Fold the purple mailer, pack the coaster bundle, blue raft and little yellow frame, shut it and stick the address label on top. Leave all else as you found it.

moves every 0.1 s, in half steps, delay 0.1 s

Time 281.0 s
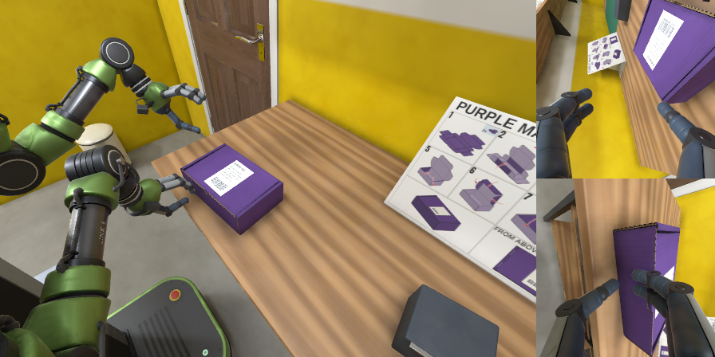C545 R445619363552562559541421546018t500482645i512517646m488517646e441578254 L452584406591533475468594508089t500553646i512447647m488447647e361579349

hold
R486482480t500491500i500510500m500509500
R480464461t500482500i500518500m500517500
R483448444t500480500i500520500m500520500
R494444439
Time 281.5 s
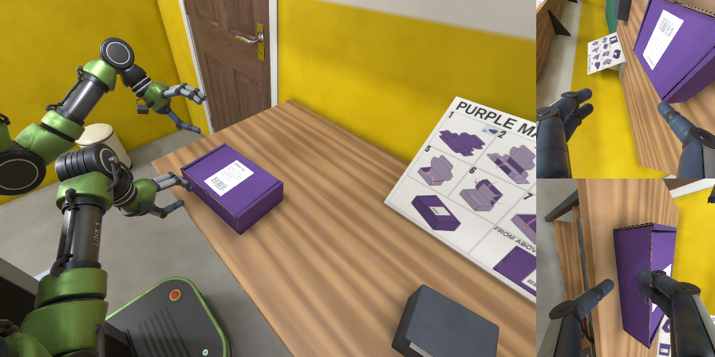C545 R443615360552562559542421546039t500471645i512527646m488527647e442577252 L452584406591533475468594508089t500553646i512447647m488447647e361579349

R509444437t500493500
R521448435501500499500m500503500
R530454433510498490500
R534458432520498481500
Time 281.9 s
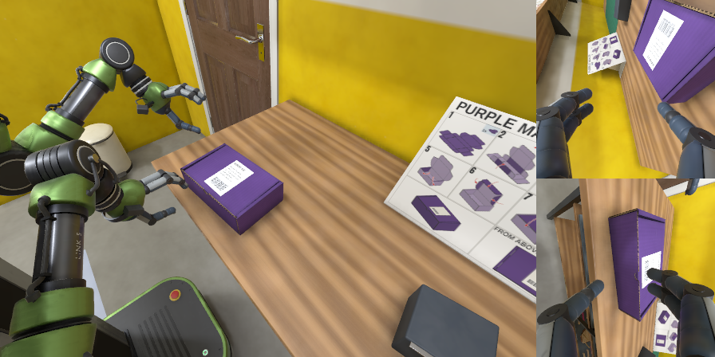C545 R445606350552562559541421546059t500461645i512537646m488538646e446575244 L452584406591533475468594508089t500553646i512447647m488447647e361579349

R537462432528496474500
R537464434530496471500
R527476453522496479500
R513488473513498488500 L497502500
